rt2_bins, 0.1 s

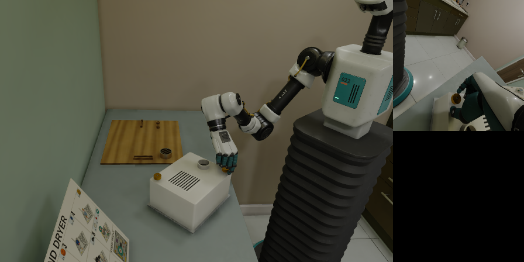R 439 -196 136, 0 0 -100, 24 97 0, 21, tips 15 22 124, 15 72 126, 7 43 74, -10 40 66, -21 39 60. Base. Camera 1142 363 761, -61 -63 -48, -74 66 8

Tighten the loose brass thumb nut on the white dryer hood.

0 128 128 128 128 128 128 198 128 128 128 128 128 128 128 128 128 128 128 128 128 128 128 128 128 128
